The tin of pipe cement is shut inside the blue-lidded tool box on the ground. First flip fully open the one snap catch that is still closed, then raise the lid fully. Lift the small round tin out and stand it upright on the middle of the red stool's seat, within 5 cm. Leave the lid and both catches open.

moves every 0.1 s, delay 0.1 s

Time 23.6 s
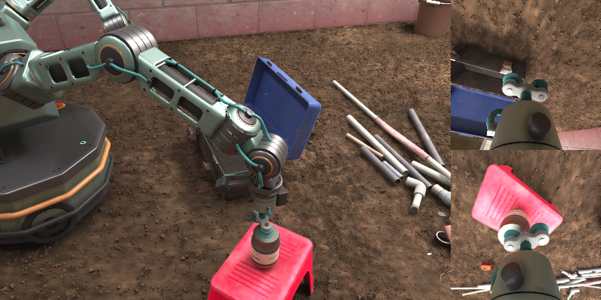C536 R519644384501600498471502596000e452559418 L427653570534594505471505596040e371542594

R499505501
R500505501
R500505500
R500505500
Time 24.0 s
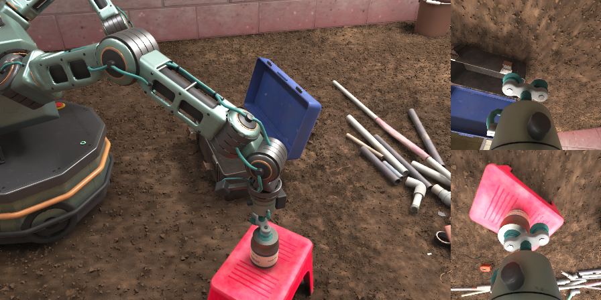C536 R519647384501600498471502596000e452561418 L427653570534594505471505596040e371542594

R500499500
hold
hold
hold
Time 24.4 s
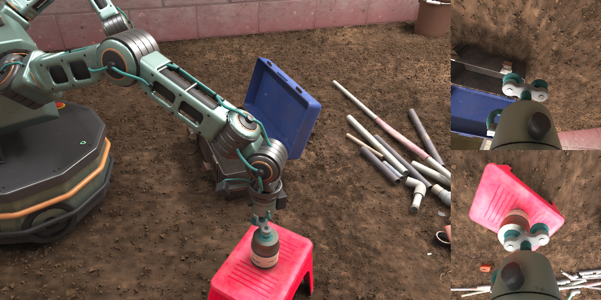C536 R519647384501600498471502596000e452561418 L427653570534594505471505596040e371542594

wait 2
R499500500500500500530
hold
R499499501
hold
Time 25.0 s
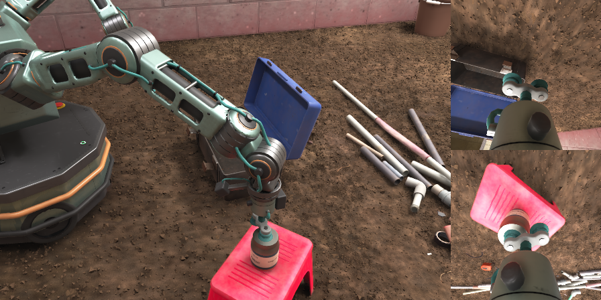C536 R519647384501600497471503596040e452560419 L427653570534594505471505596040e371542594

hold
hold
hold
hold
R500488500
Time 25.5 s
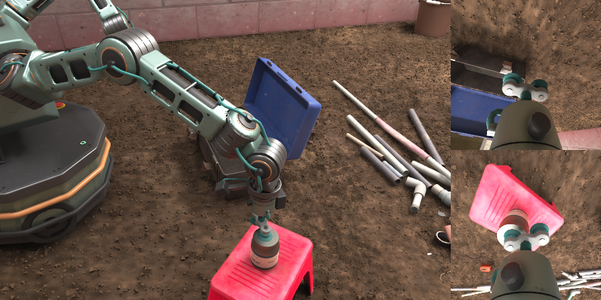C536 R519646384501600498471502596040e452560418 L427653570534594505471505596040e371542594

R500475500
R500463500
R500458500
R500463500
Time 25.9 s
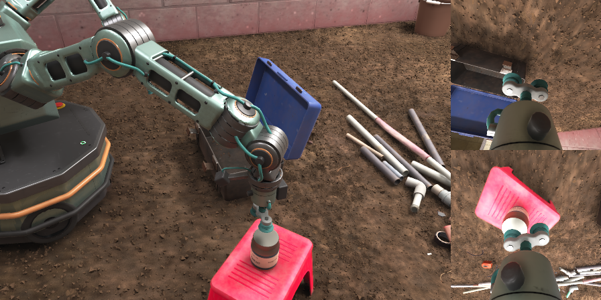C536 R519635384501600499471502596040e449553419 L427653570534594505471505596040e371542594

R500473500
R500487500
hold
hold
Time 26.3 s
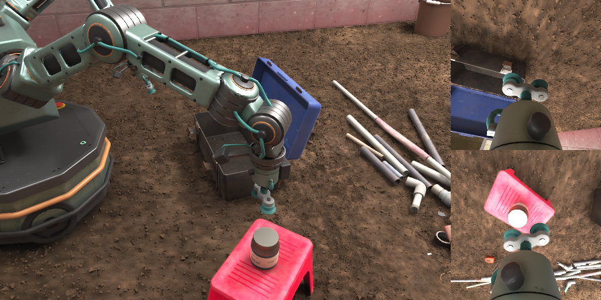C536 R519625384501600498471502596040e448550420 L427653570534594505471505596040e371542594

R500500500
hold
hold
hold
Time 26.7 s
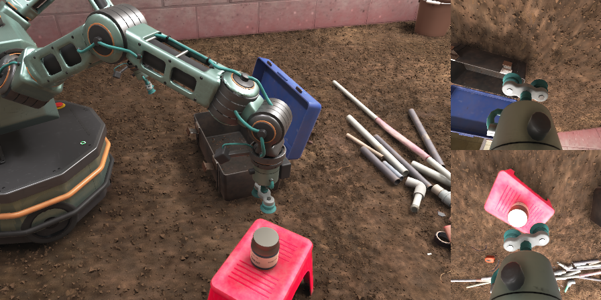C536 R519625384501600498471502596040e448550420 L427653570534594505471505596040e371542594

hold
hold
hold
hold
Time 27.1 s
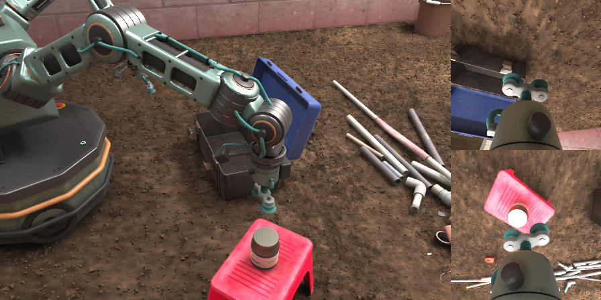C536 R519625384501600498471502596040e448550420 L427653570534594505471505596040e371542594

done
